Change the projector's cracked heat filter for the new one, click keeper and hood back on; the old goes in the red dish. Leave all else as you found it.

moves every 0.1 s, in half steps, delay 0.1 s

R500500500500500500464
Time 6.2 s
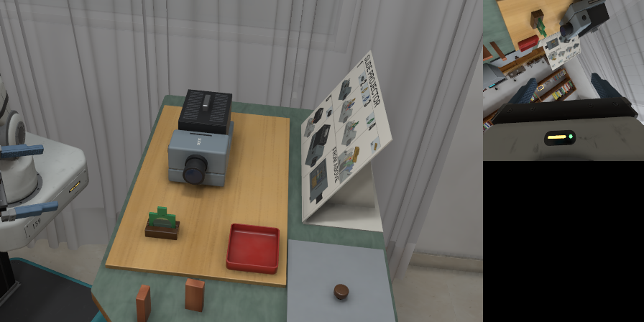C538 R420671442586517548462458582110e369598483

R503500506499496501500
R507500516494492503500
R514502528487484504500
R518502541482476507500
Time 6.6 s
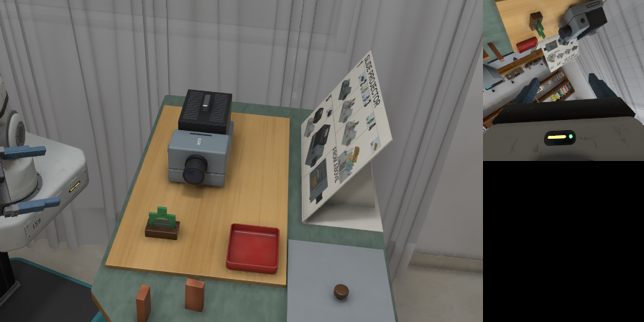C538 R421671444584520551459460582095e369598484

R521504547480470508500
R522504548480470508500
R522504548477470508500
R521504550477470508500
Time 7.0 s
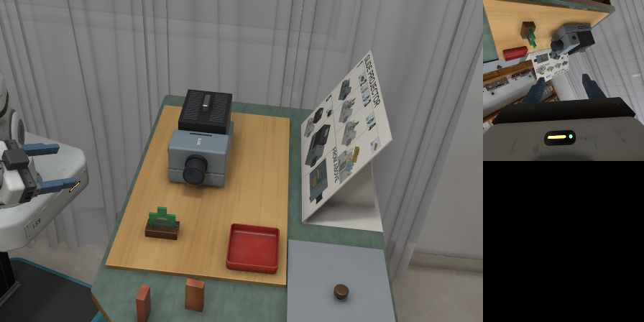C538 R426672454570532563445468577074e371597489

R521504550477470508500
R522504548479470510500
R522504548479468510500
R521504547480468508500
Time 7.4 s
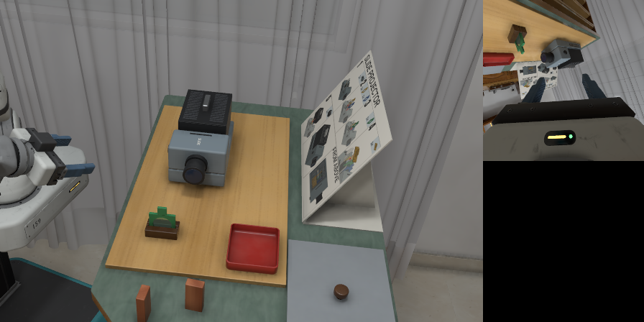C538 R430673464553547571431476568074e372596496

R520504545479470507500
R521504544477470508500
R520502545477470508500
R521502544480470508500
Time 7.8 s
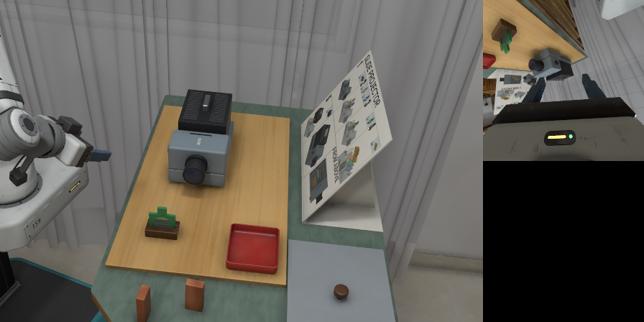C538 R435674474534561572418481554074e372595502

R522502543480470506500
R522502543479470501500
R521502541479470496500
R520502540479470493500
